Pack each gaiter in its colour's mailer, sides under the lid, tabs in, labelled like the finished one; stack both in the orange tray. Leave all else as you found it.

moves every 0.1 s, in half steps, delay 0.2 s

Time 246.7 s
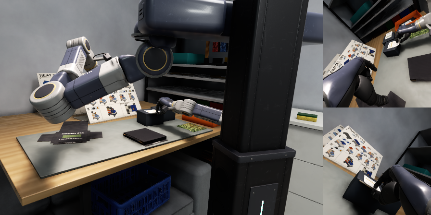C512 R496567549459570558459429558000t515538624i516555625m506543574r490540566l479539559e598569471 L436535496505599516469517406050t515498625i515408626m506456574r490459566l478461559e426531399

Rt501504498i501495498m500500498r500500498l500500498
Rt501510496i502488496m500500497r500500497
Rt501510497m500500497l501500497
Rm500500497r500500497
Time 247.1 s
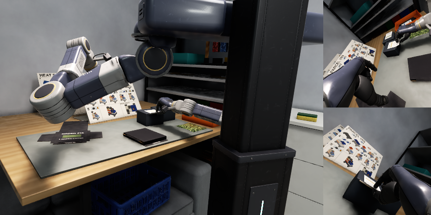C512 R496567549459570558459429558000t515540623i516555625m506543572r490540565l479539558e598569471 L436535497505599516469517406050t515498625i515408626m506456574r490459566l478461559e426531399

Rt501508498m500500497r500500497l501500497
Rt501507498m500500497
Rm500500497r500500497l500500498
Rm500500497l500500498
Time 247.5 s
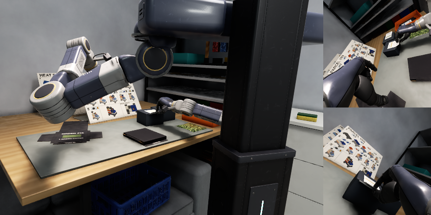C512 R496567549459570558459429557000t515542623i516555625m506544569r491540561l479539555e598569471 L436535496505599516469517406050t515498625i515408626m506456574r490459566l478461559e426531399

Rm500500497r499500497l500500498
Rm500500497l500501498
hold
R500498498m500501498r500501498l500501499
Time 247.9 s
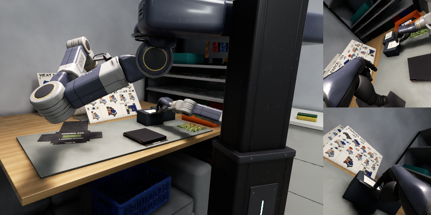C512 R496567549459570558459429557000t515542623i516555625m506544565r490540558l479540553e598569471 L436535497505599516469517406050t515498625i515408626m506456574r490459566l478461559e426531399

R500494500
R500490500
R500490500m500500499r500502499l500501499
R500486500
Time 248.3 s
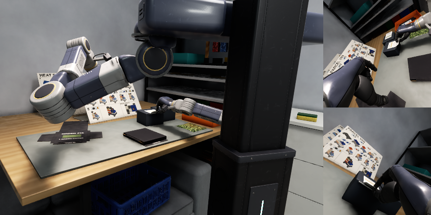C512 R496566550459571558459429558000t515542623i516554625m506545564r490541557l478541552e597568472 L436535497505599516469517406050t515498625i515408626m506456574r490459566l478461559e426531399

R500484500
R500484500
R500484502
R499482504
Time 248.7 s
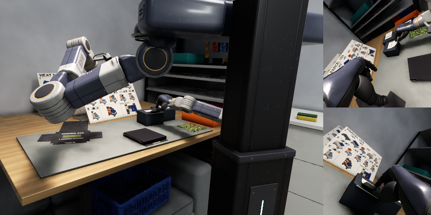C512 R496563550459570558459429558000t515542623i517553624m506545563r490543556l478542551e597567474 L436535497505599516469517406050t515498625i515408626m506456574r490459566l478461559e426531399

R499478506
R497472508
R497464510e496478540
R497456508e498476542
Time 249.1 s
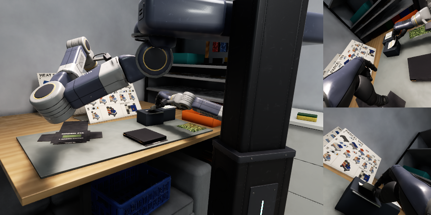C512 R495558552459570558459429558000t515542623i517553624m506545563r490543556l478542551e596565478 L436535496505599516470517406050t515498625i515408626m506456574r490459566l478461559e426531399

R499452504e496476540
R500446500e494474540
R502446498
R504466499
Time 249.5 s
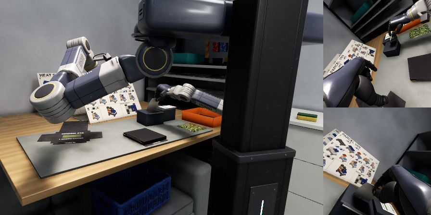C512 R494547553459570558459429558000t515542623i517553624m506545563r490543556l478542551e596560486 L436535497505599516469517406050t515498625i515408626m506456574r490459566l478461559e426531399

R502490498
hold
hold
R496500459500498502500
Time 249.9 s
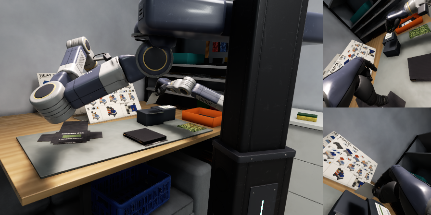C512 R494542553459570558459429558000t515542623i517553624m506545563r490543556l478542551e595559489 L436535497505599516469517406050t515498625i515408626m506456574r490459566l478461559e426531399

R489500420499498504500t501504498i501494498
R487500403497498504500t501503499i501495499e486520472
R487502403498498502500e487514478
R487502407498498502500i501496499m500500501
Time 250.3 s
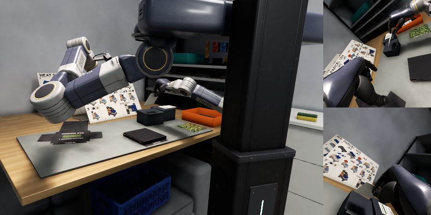C512 R491542539457570557460429558000t515542623i517553625m506545563r490543556l478542551e594562483 L436535496505599516469517406050t515498625i515408626m506456574r490459566l478461559e426531399

R484504409497498504500t500503499r500500501l500500501
R486514409i500497498
R488528412500498502500m500500501
R489546422498496502500i500497499m500500501r500500501l501499501e502518460
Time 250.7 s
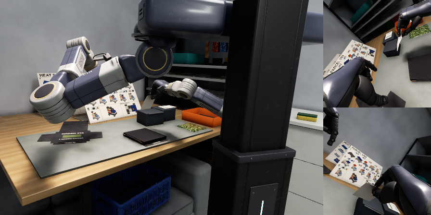C512 R488543519455570555461429558000t515541623i517553625m506545564r490542557l478542552e590566476 L436535497505599516469517406050t515498625i515408626m506456574r490459566l478461559e426531399

R489562432t501502499m500500501e508518457
R490572438500498502500t501502500e513518449
R492570444m500500501e513514451
R496544467r500500501e508506473
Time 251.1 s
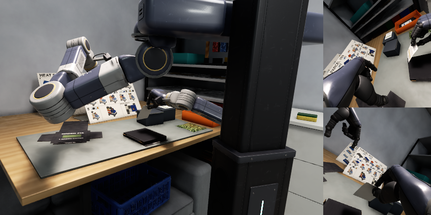C512 R485555503453570554460429558000t515541623i517553625m506545565r490542558l479541553e592571464 L436535496505599516469517406050t515498625i515408626m506456574r490459566l478461559e426531399

R502516488498500502500e501500496
hold
hold
hold
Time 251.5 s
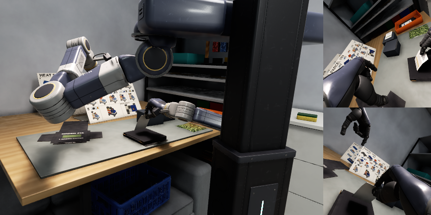C512 R484561498452570553461429558000t515541624i516553625m506545565r490542559l479541553e594572460 L436535496505599516469517406050t515498625i515408626m506456574r490459566l478461559e426531399

hold
hold
hold
R504502501
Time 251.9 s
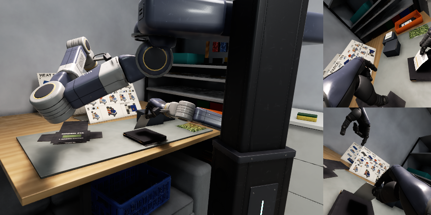C512 R484561498453570553461429559000t515541624i516553625m506545566r490542559l479541553e594572460 L436535496505599516469517406050t515498625i515408626m506456574r490459566l478461559e426531399

hold
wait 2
Re498496518
Re498490540
Re498484560
